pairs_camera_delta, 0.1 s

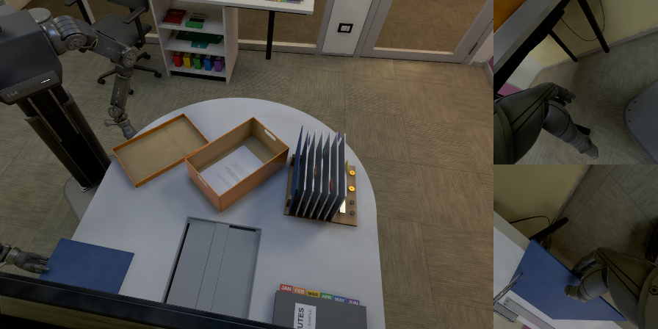R -737 392 1131, 98 16 -9, -2 57 82, 17, tips 13 25 105, 18 54 105, 4 55 105, -10 55 102, -23 56 92. L -624 -108 1673, -2 57 82, -63 -65 44, 81, tips 13 10 103, 18 -89 104, 3 -90 105, -11 -90 102, -24 -88 86. Base. Camera 1914, 1 -57 -82

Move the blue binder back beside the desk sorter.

R: position x=+0 y=+0 z=+0 grip=-8 thumb thumb_x=+0 thumb_y=+5 thumb_z=+0 index index_x=+0 index_y=-5 index_z=+0 middle middle_x=+0 middle_y=-5 middle_z=+0 ring ring_x=+0 ring_y=-5 ring_z=+0 little little_x=+0 little_y=-5 little_z=+0 | L: position x=+0 y=+0 z=+0 rotation rx=+0.0 ry=+0.0 rz=+0.0 | base forward=+0 left=+0 turn_left=+0.0
